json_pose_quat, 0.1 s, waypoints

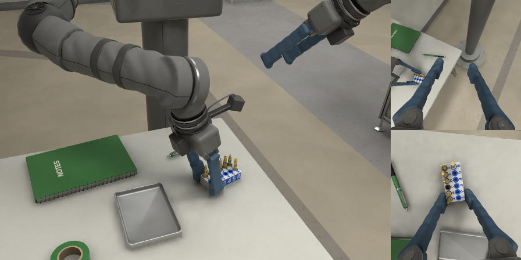R 621 -45 22, -9 25 -97, 94 35 0, 39. L 512 139 228, -54 -40 -74, -43 89 -17, 57. Camera 1191 -240 552, -79 23 -56, 27 96 2
{"right": {"position": [0.621, -0.045, 0.022], "rotation": [0.108, -0.567, -0.813, -0.076], "gripper": 0.039}, "left": {"position": [0.512, 0.139, 0.228], "rotation": [0.326, 0.180, -0.915, 0.156], "gripper": 0.057}}

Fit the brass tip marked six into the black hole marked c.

{"right": {"position": [0.599, -0.050, 0.072], "rotation": [0.102, -0.568, -0.814, -0.072], "gripper": 0.030}, "left": {"position": [0.523, 0.104, 0.198], "rotation": [0.408, 0.237, -0.860, 0.193], "gripper": 0.029}}
